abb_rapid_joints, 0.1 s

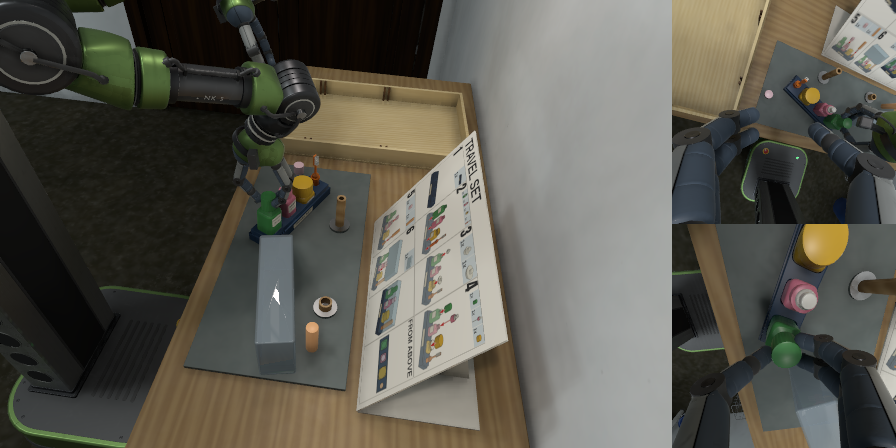R joints -34 29 44 19 -104 32, 467 71 118, 7 -1 -100, 100 2 7, 20, tips 0 -19 145, 12 19 147, -12 18 146. L joints 34 -15 118 57 -98 74, 421 285 276, 41 -12 -90, 21 -95 22, 50, tips 0 34 145, 12 -33 147, -12 -33 147. Torso joints 831. Base. Camera 653 -554 713, -5 69 -72, 99 13 5
T_ROB_R: MoveAbsJ [-33.8,28.7,44.3,18.8,-103.8,32.3], vmax, fine, tool0;
T_ROB_R: g_MoveTo 20.1;
T_ROB_R: Set_thumb [0.0,-18.5,145.0];
T_ROB_R: Set_index [11.5,19.0,146.8];
T_ROB_R: Set_middle [-11.5,18.3,145.9];
T_ROB_L: MoveAbsJ [33.9,-15.2,118.5,57.3,-98.4,74.1], vmax, fine, tool0;
T_ROB_L: g_MoveTo 49.6;
T_ROB_L: Set_thumb [0.0,33.8,145.4];
T_ROB_L: Set_index [11.5,-32.9,146.7];
T_ROB_L: Set_middle [-11.5,-33.0,146.6];
Set_torso [830.9];
Set_base [0.0,0.0,0.0];

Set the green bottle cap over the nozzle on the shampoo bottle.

T_ROB_R: MoveAbsJ [-30.9,22.8,53.3,33.6,-92.2,63.3], vmax, fine, tool0;
T_ROB_R: g_MoveTo 5.6;
T_ROB_R: Set_thumb [0.0,-7.4,141.2];
T_ROB_R: Set_index [11.5,8.7,143.6];
T_ROB_R: Set_middle [-11.5,8.9,142.8];
T_ROB_L: MoveAbsJ [33.9,-15.1,118.5,57.3,-98.4,74.2], vmax, fine, tool0;
T_ROB_L: g_MoveTo 49.7;
T_ROB_L: Set_thumb [0.0,33.1,145.0];
T_ROB_L: Set_index [11.5,-32.2,146.2];
T_ROB_L: Set_middle [-11.5,-32.8,146.7];
